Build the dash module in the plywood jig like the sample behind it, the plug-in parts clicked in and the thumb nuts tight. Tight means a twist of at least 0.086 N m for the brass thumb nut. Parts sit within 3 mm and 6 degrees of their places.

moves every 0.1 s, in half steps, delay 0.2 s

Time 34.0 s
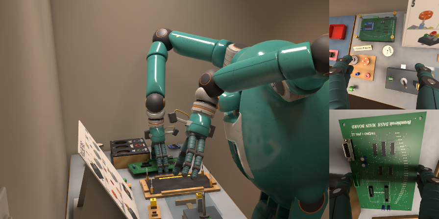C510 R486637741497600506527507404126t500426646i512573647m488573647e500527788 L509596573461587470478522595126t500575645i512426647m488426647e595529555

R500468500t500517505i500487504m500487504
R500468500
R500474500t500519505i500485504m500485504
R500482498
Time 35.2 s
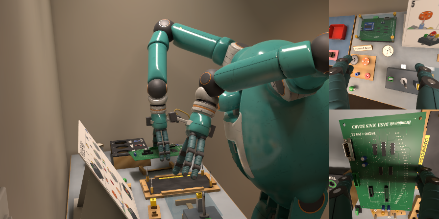C510 R491625728497600507525507403126t500426646i512573647m488573647e499518780 L509597573462587471478522595126t500575645i512426647m488426647e595529555

R510498469500504500500e525394338
R494490483e534422377
R503498480500504502500e522464418 Le500500500
R507500477e515482439
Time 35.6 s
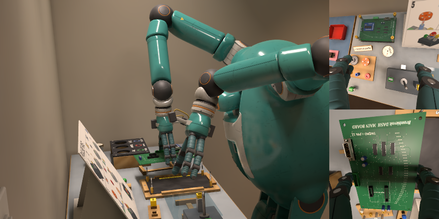C510 R495624717498600507523507403126t500426646i512573647m488573647e501501750 L509597573462588471478522595126t500575645i512426647m488426647e595531555

R508496475e515484450 Le501488504
R512500473500500500500e510494457
R516498456500502502500e519492440
R527498427500506500500e528492413 Le500500500
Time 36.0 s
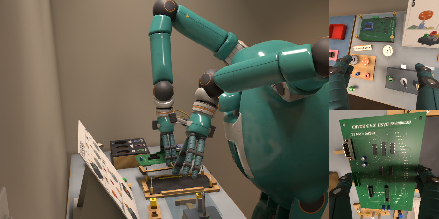C510 R497624712497600507522507403126t500426646i512573647m488573647e504498738 L509597573462587470478522595126t500575645i512426647m488426647e595529555

R533498408500506500500e534500404
R536506406500504500500e531508411
R527508427e528508431
R516514458498502500500e517512454
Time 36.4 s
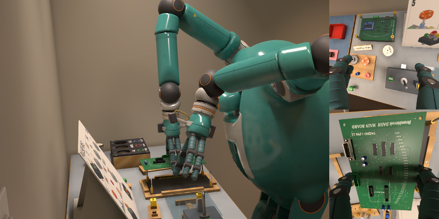C510 R502624695497600507518508402126t500426646i512573647m488573647e510498719 L509596573461587470478522595126t500575645i512426647m488426647e595529555

R507510481
R503506494
hold
hold
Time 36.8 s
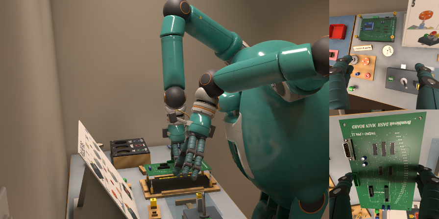C510 R504626689497600506517507402126t500426646i512573647m488573647e512500713 L509596573461587471478522595126t500575645i512426647m488426647e595529555

R500502500502500500500
R502504500e506504489
R502506500502500498500e508504485 Le500500500
R500506500
R500508500
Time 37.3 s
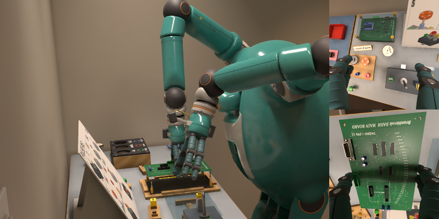C510 R505627689497600507517508402126t500426646i512573647m488573647e513500711 L509596573461587470478522595126t500575645i512426647m488426647e595529555

R500506502e508502487
R500504502
R500504500
R500504500e508502489
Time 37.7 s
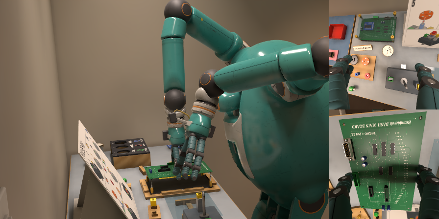C510 R505629689497600508517508402126t500426646i512573647m488573647e514501709 L509596573461587471478522595126t500575645i512426647m488426647e595530555

hold
hold
hold
hold
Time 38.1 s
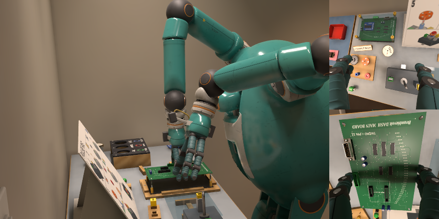C510 R505629689497600508517508402126t500426646i512573647m488573647e515501707 L509596573461587471478522595126t500575645i512426647m488426647e595528555

R500502500
R500506500
R500510500e508508483
R500514500 Le500508498
R500516500
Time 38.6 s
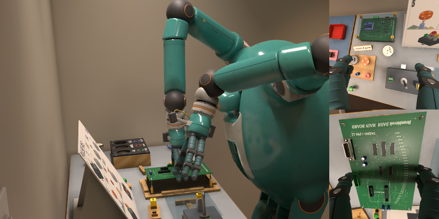C510 R505630689497600508517508402126t500426646i512573647m488573647e516502706 L509596573461587471478522595126t500575645i512426647m488426647e595528556

R500518500
R498516500
R500516500e506514483
R500512500e506510485 Le500498500
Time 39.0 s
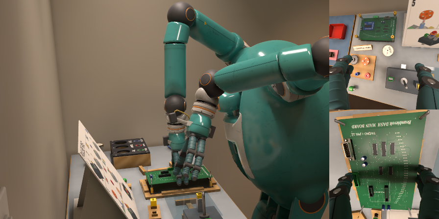C510 R504634689497600508517508402126t500426646i512573647m488573647e516505703 L509597573461587471478522595126t500575645i512426647m488426647e595530555

R500506500e503506492
hold
hold
hold
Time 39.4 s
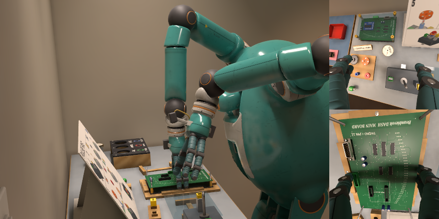C510 R504636689497600508517508402126t500426646i512573647m488573647e516506701 L509597573461587471478522595126t500575645i512426647m488426647e595529555

R500500500
Rt500519505i500485504m500486504
Rt500506502i500495502m500495502
Rt500499500i500501500m500501500
Rt500498499i500502499m500502499
Rt500497498i500503498m500503498
Rt500496498i500504498m500504498
Rt500492495i500508495m500508495
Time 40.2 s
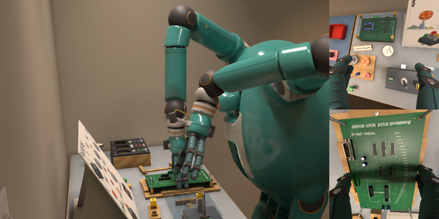C510 R504636689497600508517508402126t500424645i512575646m488575646e516506701 L509596573461587471478522595126t500575645i512426647m488426647e595529555

Ri500507496m500507496
Rt500496497
hold
hold
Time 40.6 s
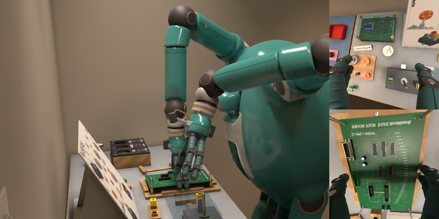C510 R504636689497600508517508402126t500417640i512582642m488582642e516506701 L509596573461587471478522595126t500575645i512426647m488426647e595529555

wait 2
R500494500
R500486500
R500474500
R500464502
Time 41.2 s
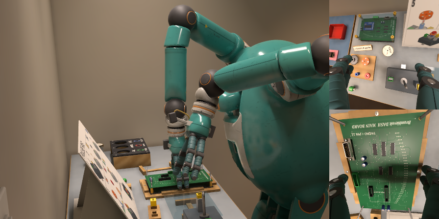C510 R504635689497600508517508402126t500416640i512583641m488583642e517505701 L509597573461587471478522595126t500575645i512426647m488426647e595529555

R493456507
R484456512
R477472517
R475488519
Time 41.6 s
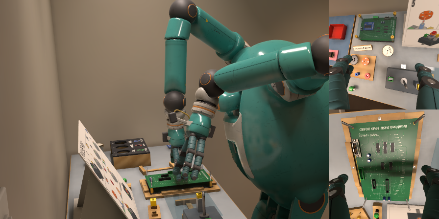C510 R503626690497600508517508402126t500416640i512583641m488583642e517498708 L509596573461587471478522595126t500575645i512426647m488426647e595529555

R484498512
hold
hold
R500500500
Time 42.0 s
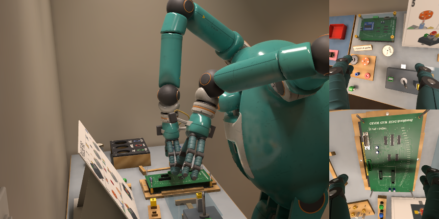C510 R500625693498600508517508402126t500416640i512583641m488583642e515497711 L508597573461587471478522595126t500575645i512426647m488426647e595529555

R498498500t500504503i500496502m500496502
R493494505t500512505i500489505m500488505
R486488510t500512505i500489505
R468486524500502500500t500510503i500491504m500491504
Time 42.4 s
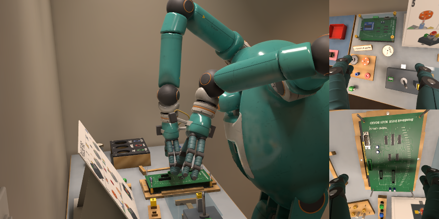C510 R499624693497600508517508402126t500420642i512580643m488579643e515497712 L509597573461587471478522595126t500575645i512426647m488426647e595529555

R450490537t500504501i500490501m500490501e468500554
R436496550498502500500i500486501m500487501e453510574 Le500506498
R432500553t500502500i500488500m500488500e449516586
R432502555t500508500i500488500m500489500e453522588 Le500504498
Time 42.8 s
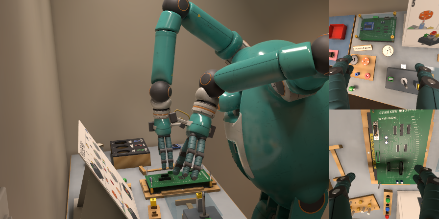C510 R490622701498600507516507402119t500429646i512565647m488565647e509497723 L509596573461587471478522595126t500575645i512426647m488426647e595529555

R430502553498502500500t500511500i500489500m500489500e462524581
R430500555498502502500t500510500i500488500m500488500e471522577
R432504555495502505500t500509500i500488500m500488500e475524573 Le500498500
R432502553492502515500t500508500i500488500m500489500e485518575
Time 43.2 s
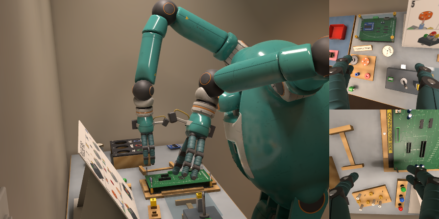C510 R473622714498600505515506401092t500440646i512550647m488550647e501502741 L509597573461587471478522595126t500575645i512426647m488426647e595530555

R432500555491502523500t500508500i500488500m500488500e493512576
R434504555490502527500t500509500i500488500m500488500e496516574 Le500500500
R436504556492502529500t500510500i500488500m500488500e500518573
R434500553494502527500t500510500i500488500m500488500e501526575 Le500494502
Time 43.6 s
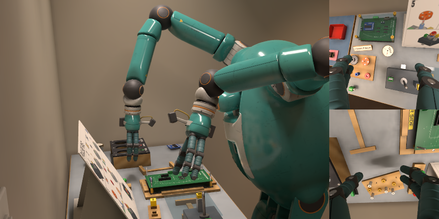C510 R458623726481598498513501401069t500450646i512536647m488536647e498506758 L509597573461587471478522595126t500575645i512426647m488426647e595530555

R432504553497502520500t500510500i500488500m500488500e497542576
R430504553501502506500t500510500i500489500m500488500e493556576 Le500510498
R428498552505502495500t500512500i500495500m500494500e494566568
R428502554505502480500t500512500i500496500m500495500e487578547 Le500504498
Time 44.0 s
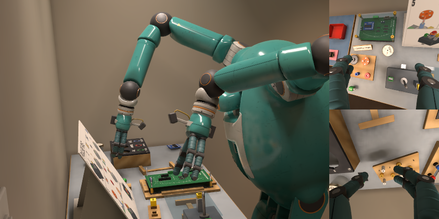C510 R445623736471596497512501401047t500460646i512524647m488525647e498514775 L508596573461587471478522595126t500575645i512426647m488426647e595529555

R426500552504502472500t500512500e480574513
R435512547502502470500t500506500i500499500 Le500504498
R440518542502500474500t500506498i500494498m500495498
R451528533499500482500t500505500i500499500m500500499
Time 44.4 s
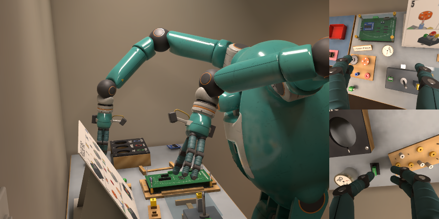C510 R429625748491600501510502400030t500474646i512521647m488520647e494531779 L508596573461587471478522595126t500575645i512426647m488426647e595530555

R466546527500500488500t500508498i500495499m500495499
R477542517501500494500t500500501i500502501m500502501
R489528507t500501501
R496512501t500499501
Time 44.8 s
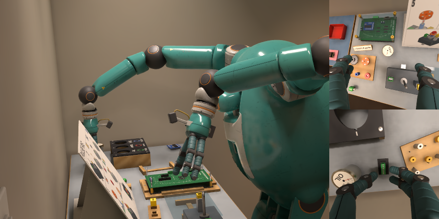C510 R423633753500600500510500401022t500479645i512518646m488517646e489545771 L508596573461587470478522595126t500575645i512426647m488426647e595529555

R500504502
hold
hold
R500508498500502502500
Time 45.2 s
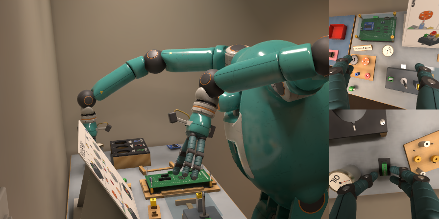C510 R423634753500600501510501401024t500478646i512520647m488519647e489546771 L509596573461587471478522595126t500575645i512426647m488426647e595529555

R502516498
R502524500
R500526500
R500522500
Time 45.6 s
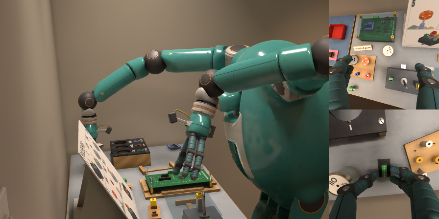C510 R423637753499600501509501400024t500479646i512520647m488519647e489548771 L509596573461587471478522595126t500575645i512426647m488426647e595529555

R500514500
hold
hold
hold
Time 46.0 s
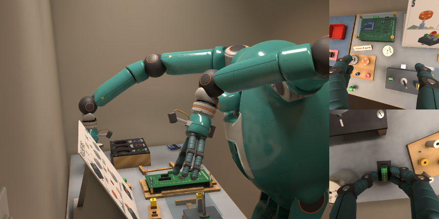C510 R423640753499600500509501400024t500479646i512520647m488519647e489550770 L509596573461587471478522595126t500575645i512426647m488426647e595529555

Rt500506500i500495500m500495500
hold
Ri500495500m500495500
Rt500506500i500494500m500495500
Rt500506500i500495500m500495500
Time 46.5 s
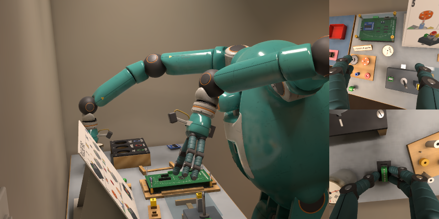C510 R423640753499600500509501400014t500484646i512515647m488515647e489550770 L509596573461587471478522595126t500575645i512426647m488426647e595529555

Rt500506500i500494500m500495500
Rt500502499i500498499m500499499
Rt500505497i500495498m500496498
Rt500510495i500493496m500493496
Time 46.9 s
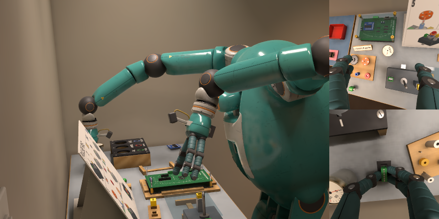C510 R423640753499600500509501400009t500487647i512513648m488513647e489550770 L509596573461587471478522595126t500575645i512426647m488426647e595529555

Rt500512494i500491496m500491496
Rt500511495
Rm500492497
R500498500
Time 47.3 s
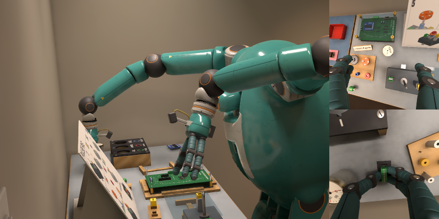C510 R423640753499600500509501400007t500488645i512512646m488512646e489550770 L509596573461587471478522595126t500575645i512426647m488426647e595529555

R500494500
R500486500
R500478500500498502500
R507458497499484506500
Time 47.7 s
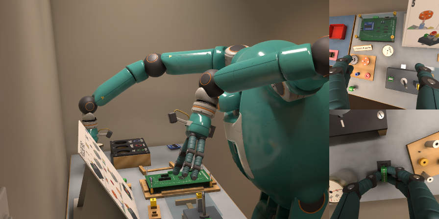C510 R423638753499600500509501400007t500488645i512512646m488512646e489549771 L509596573461587471478522595126t500575645i512426647m488426647e595529555

R516432490501464510500
R531428482503448519500
R548448473507442525500
R559468466508438527500
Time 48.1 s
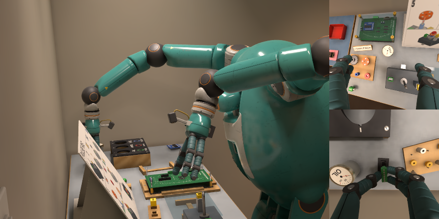C510 R427625751488599501537505407007t500488645i512512646m488512646e493536779 L509596573461587471478522595126t500575645i512426647m488426647e595529555

R566484461512432530500
R575496456516426533500
R577502454520422531500e524478530
R575502454522420529500e518506533
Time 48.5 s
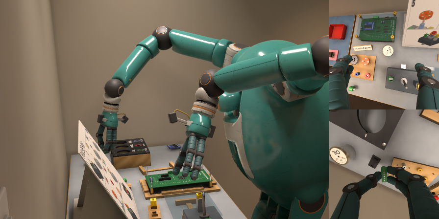C510 R442622742465594498574527439007t500488645i512512646m488512646e500523787 L509597573461587471478522595126t500575645i512426647m488426647e595529555

R568502459527422524500e510514526
R566502461530422518500e503504507 Le500506498
R562500460531422510500e497490490
R562500458532424504500e494494487
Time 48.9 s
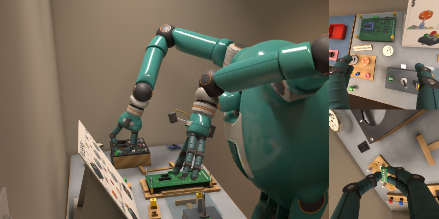C510 R454622734453588493588546488007t500488645i512512646m488512646e503524791 L509596573461587470478522595126t500575645i512426647m488426647e595529555

R562498458532424501500
R564500461531424494500e491486477
R560498460530424486500e491478466 Le500494502
R560498460531424480500e487468448
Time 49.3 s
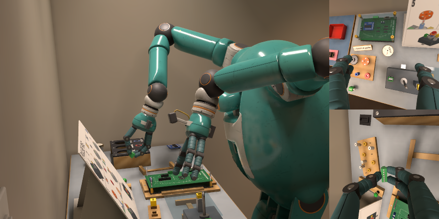C510 R468622725457590489577542547007t500488645i512512646m488512646e501521787 L509596573461587471478522595126t500575645i512426647m488426647e595530555

R558498460528426476500e487474448 Le500496502
R558500460526430471500e485486447
R565498455524426471500 Le500492502
R576502450520422471500
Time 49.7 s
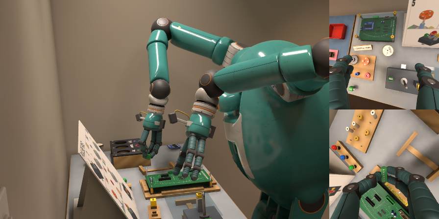C510 R481622716479597492545517588007t500488645i512512646m488512646e498516777 L509596573461587470478523595126t500575645i512426647m488426647e595528555

R578514448515426478500
R569524453510436487500
R546532472505456493500
R520528489501476496500
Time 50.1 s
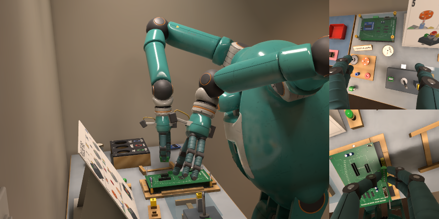C510 R497625706497600499495501600007t500488645i512512646m488512646e493517762 L509597573461587471478522595126t500575645i512426647m488426647e595529555

R507516497
R500506500500498500500
hold
R500500500
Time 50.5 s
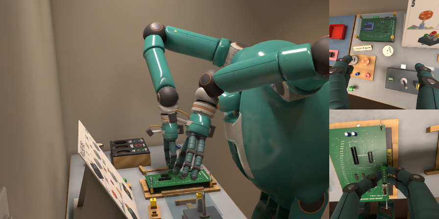C510 R500629704499600499484500599007t500488645i512512646m488512646e492520759 L508596573461587470478522595126t500575645i512426647m488426647e595529555

hold
R498502500499500504500
R498504498
R500506498501500504500
R498508498501500506500
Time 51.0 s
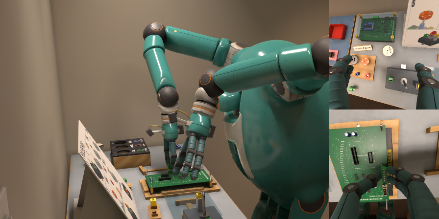C510 R500629704497600499484500599007t500488645i512512646m488512646e492520758 L509596573461587471478522595126t500575645i512426647m488426647e595529555

R500508500
R500508500
R500508500
R500506500
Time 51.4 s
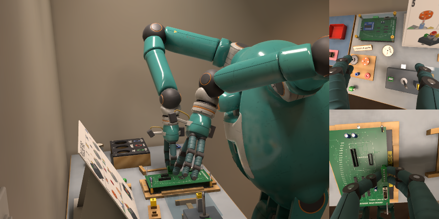C510 R499631704494600500484499599007t500488645i512512646m488512646e491521756 L509596573461587471478522595126t500575645i512426647m488426647e595529555

R500506500e501498494
Le500500500
hold
hold
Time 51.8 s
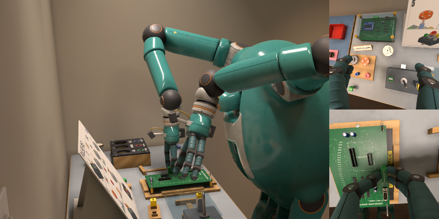C510 R499632704494600500484499599007t500488645i512512646m488512646e491521755 L509596573461587470478523595126t500575645i512426647m488426647e595528555

hold
hold
Rt500513494i500489495m500489496
Rt500524488i500480491m500481492
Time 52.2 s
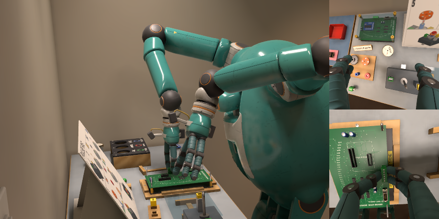C510 R499632704495600500484499599007t500488645i512512646m488512646e491521755 L509596573461587471478522595126t500575645i512426647m488426647e595529555

R498502500t500533479i500473485m500473486
R498504500
R500506500
R498510502i500473485
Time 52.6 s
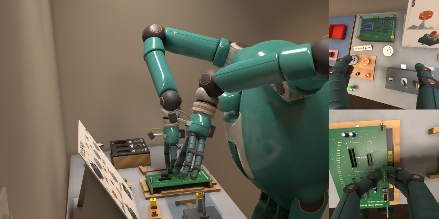C510 R499632704495600500484499599006t500489645i512512646m488512646e491522755 L509596573461587471478522595126t500575645i512426647m488426647e595529555

R498512502
R500516502
R500520502
R498524502
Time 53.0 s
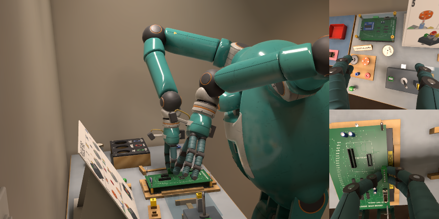C510 R499633704494600500484499599005t500489644i512512646m488512646e491522755 L509596573461587471478522595126t500575645i512426647m488426647e595529555

R498526502
R497528504
R497530504
hold
Rt500531480i500473487
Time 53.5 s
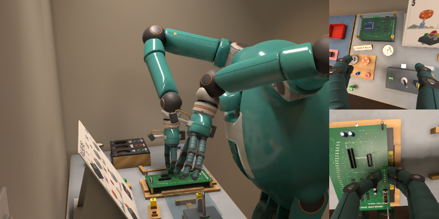C510 R499633703494600500484499599005t500490644i512512645m488512645e491523755 L509597573461587471478522595126t500575645i512426647m488426647e595529555

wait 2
R497526504
R497524504
R497518504
R497512504
R497506504
R497500504
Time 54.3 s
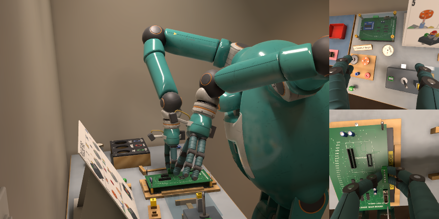C510 R499633703494600500484499599005t500490644i512512645m488512645e490523755 L509597573461587471478522595126t500575645i512426647m488426647e595529555

R498498502
R498496502
hold
hold
